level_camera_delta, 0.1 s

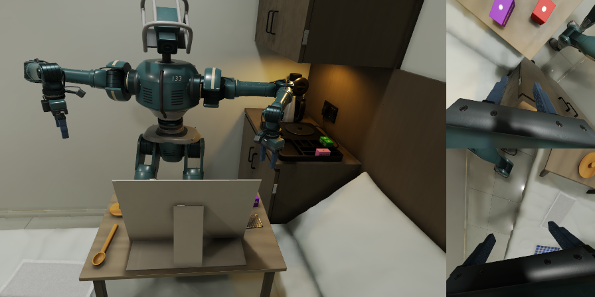R -573 437 946, 0 100 0, 60 0 -80, 110. L 220 540 975, 4 100 5, -53 -2 85, 53. Base. Camera 1494, 3 45 89, 100 -7 0

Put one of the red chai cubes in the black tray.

R500500500500500500500 L441512470499517502500
